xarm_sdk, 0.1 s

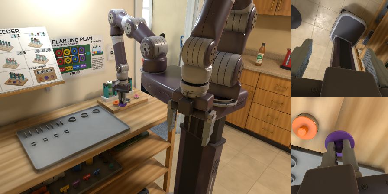R 87 -456 963, 1 0 -100, -59 80 -1, 14. L 278 255 1214, -1 0 -100, 29 -96 0, 94. Base. Camera 651 559 1538, -54 -73 -42, -81 58 3
right.set_servo_cartesian([86.7, -455.7, 962.7, -179.5, 0.6, -143.6])
right.set_gripper_position(130)
left.set_servo_cartesian([278.3, 254.9, 1214.2, -179.9, 0.3, 17.0])
left.set_gripper_position(850)
base.move(0.0, 0.0, 0.0)

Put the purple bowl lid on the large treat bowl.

right.set_servo_cartesian([50.4, -494.1, 966.6, -179.7, 0.1, -143.6])
right.set_gripper_position(4)
left.set_servo_cartesian([278.5, 255.0, 1214.2, -179.8, 0.3, 17.0])
base.move(-0.1, 0.0, 0.0)
